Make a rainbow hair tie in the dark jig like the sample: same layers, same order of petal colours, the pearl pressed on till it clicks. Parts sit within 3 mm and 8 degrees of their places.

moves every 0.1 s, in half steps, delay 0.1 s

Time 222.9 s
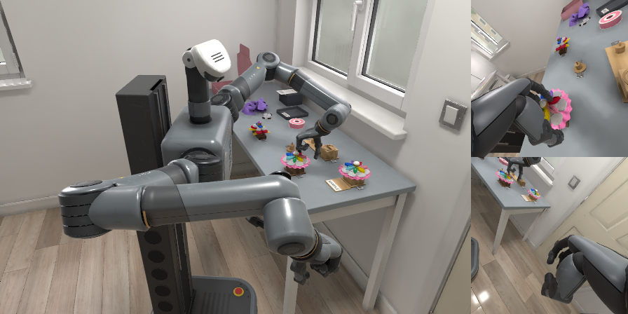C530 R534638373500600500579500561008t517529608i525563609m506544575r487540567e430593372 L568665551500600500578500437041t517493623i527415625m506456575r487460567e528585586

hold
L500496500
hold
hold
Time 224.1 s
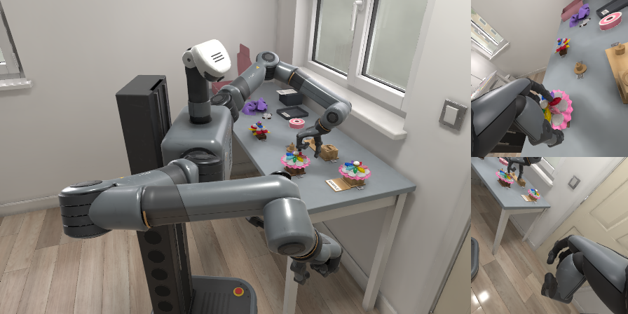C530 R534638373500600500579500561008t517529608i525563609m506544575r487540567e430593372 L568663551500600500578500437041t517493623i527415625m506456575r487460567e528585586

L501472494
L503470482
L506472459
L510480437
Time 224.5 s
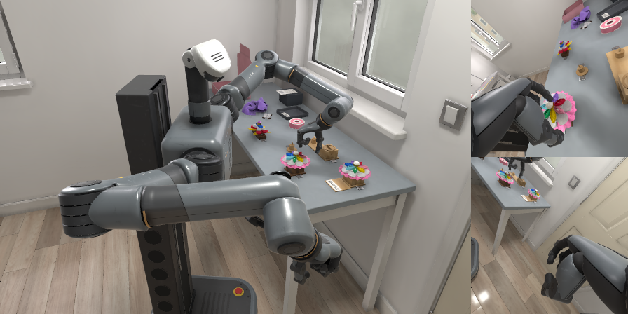C530 R534638373500600500579500561008t517529608i525563609m506544575r487540567e430593372 L569657546500600500578500437041t517493623i527415625m506456575r487460567e529583585

L512490425
L512500425e542494452
L510504437e535494457
L508504451
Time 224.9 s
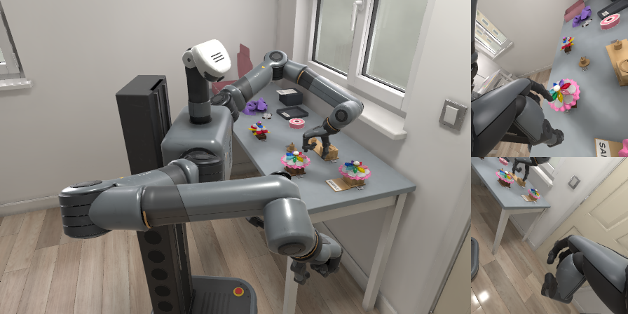C530 R534638373500600500579500561008t517529608i525563609m506544575r487540567e430593372 L571656531500600500578500437041t517493623i527415625m506456575r487460567e537582575

L505504466
L503502480
L502500490
hold
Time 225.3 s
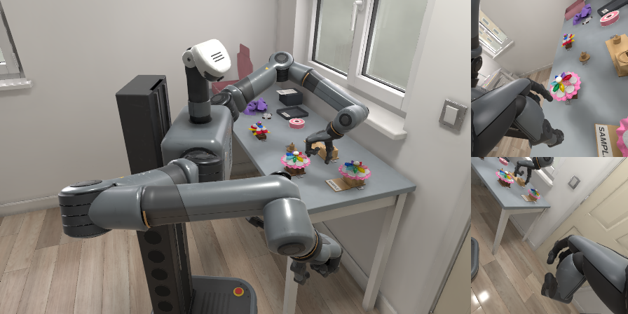C530 R534638373500600500579500561008t517529608i525563609m506544575r487540567e430593372 L572656526500600500578500437041t517493623i527415625m506456575r487460567e540582571

hold
hold
hold
L502496510500490500500
L507492521500476500500
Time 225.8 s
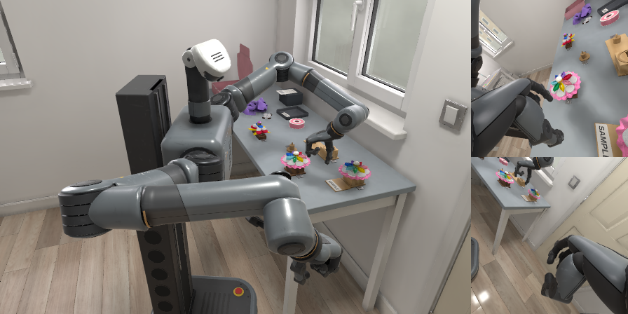C530 R534638373500600500579500561008t517529608i525563609m506544575r487540567e430593372 L572656526500600500580500439041t517493623i527415625m506456575r487460567e540582572

L511492536500462500500
L513496549500452500500
L515500557500442500500
L519502562500436500500
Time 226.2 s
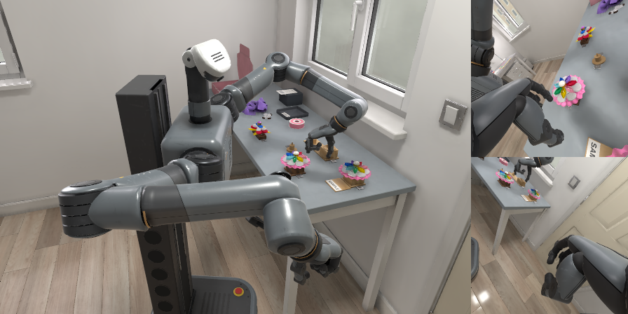C530 R534638373500600500579500561008t517529608i525563609m506544575r487540567e430593372 L575655536500600500595500470041t517493623i527415625m506456575r487460567e536585578

L519502562500436500500
L518502564500436500500e471508532
L518502564500434500500e471506530
L517502561500434500500
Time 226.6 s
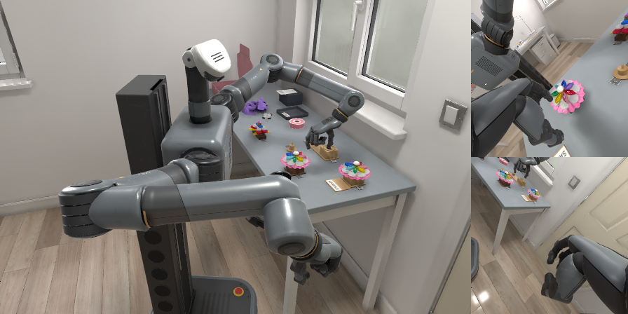C530 R534638373500600500579500561008t517529608i525563609m506544575r487540567e430593372 L579655549500600500598500519041t517493623i527415625m506456575r487460567e530587586

L517504561500436500500
L518504564500438500500
L517502559500440500500
L516502553500444498500
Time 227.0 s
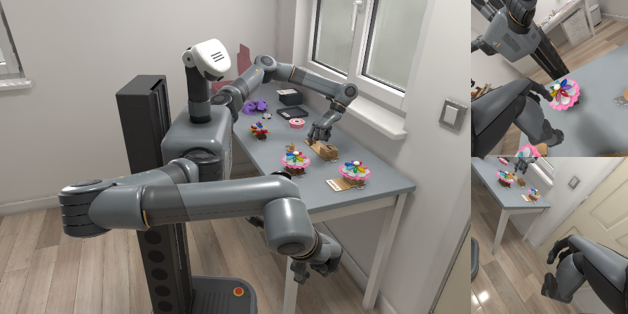C530 R534638373500600500579500561008t517529608i525563609m506544575r487540567e430592372 L583656562500600499579501562041t517493623i527415625m506456575r487460567e524590591

L511502544500454498500
L509500534500464500500
L506500523500476500500
L506500515500484500500
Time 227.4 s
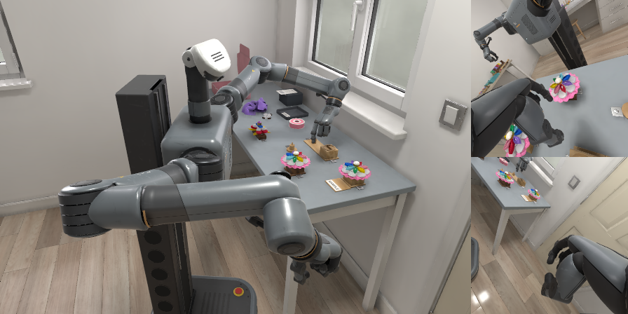C530 R534638373500600500579500561008t517529608i525563609m506544575r487540567e430592372 L586656570500600500557500582041t517493623i527415625m506456575r487460567e520591595

L503500507
hold
hold
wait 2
Rt500494500i500506500 L500494500t500506500i501494500
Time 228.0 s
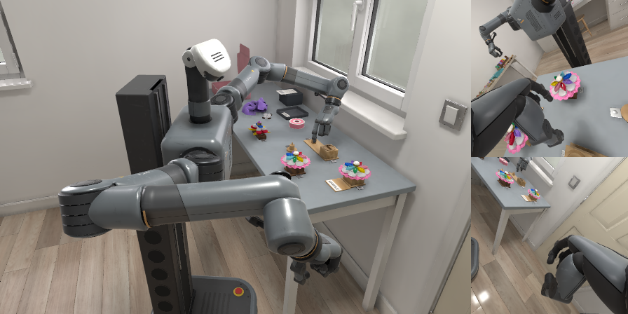C530 R534638373500600500579500561008t517529608i525563609m506544575r487540567e430592372 L586656571500600499556500583041t517493623i527415625m506456575r487460567e519591595

Rt500489500i501511500 L502486502t500511500i501488500
Rt500484504i501516503 L501476504t500511500
Rt500483510i501517510 L501468504
L501460506i500498500
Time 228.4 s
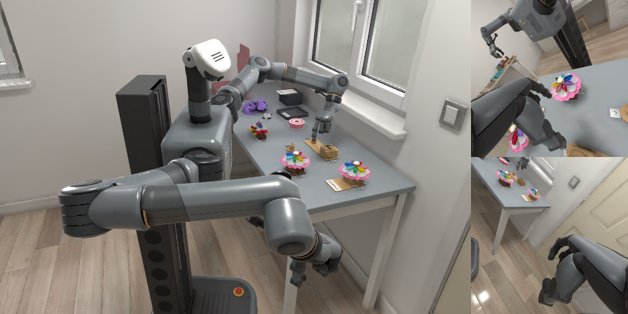C530 R534638373500600500579500561031t517514612i527579613m506544575r487540567e430592372 L586652572500600499556500583058t517504623i528403625m506456575r487460567e519590595

L503454509
L503450509e499484494
L503452507
L503456505
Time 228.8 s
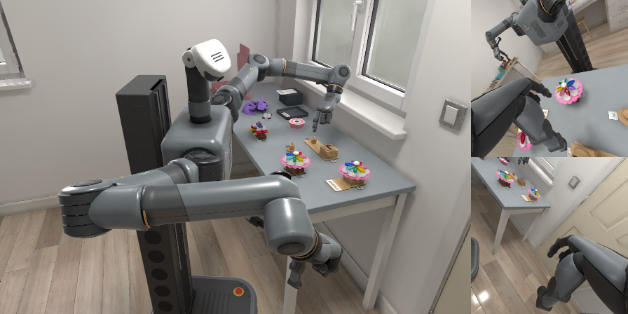C530 R534638373500600500579500561041t517507618i527585619m506544575r487540567e430593372 L587641573500600499556500583059t517505623i528402625m506456575r487460567e518588594

L503466505
L501474504
L501482504
L500490502
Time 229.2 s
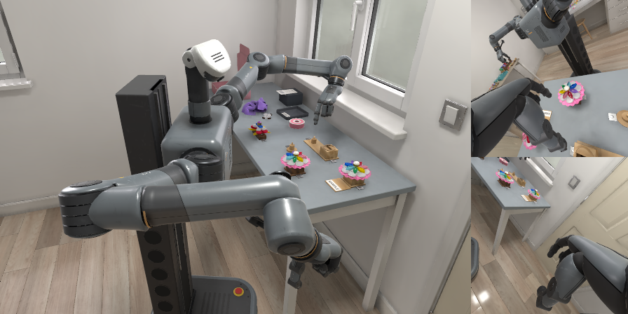C530 R534638373500600500579500561041t517507618i527585619m506544575r487540567e430593372 L587635574500600500556500583059t517505623i528402625m506456575r487460567e519587593

hold
hold
hold
hold
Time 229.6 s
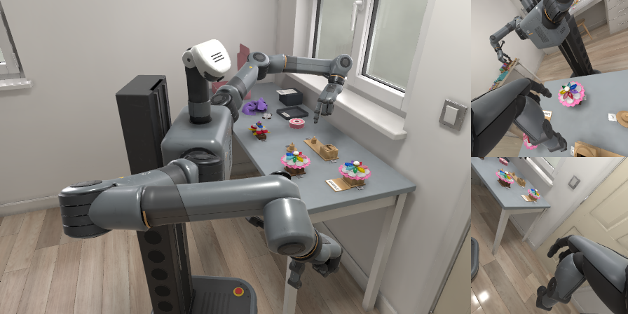C530 R534638373500600500579500561041t517507618i527585619m506544575r487540567e430593372 L587635574500600500556500583059t517505623i528402625m506456575r487460567e519587593

hold
hold
hold
hold
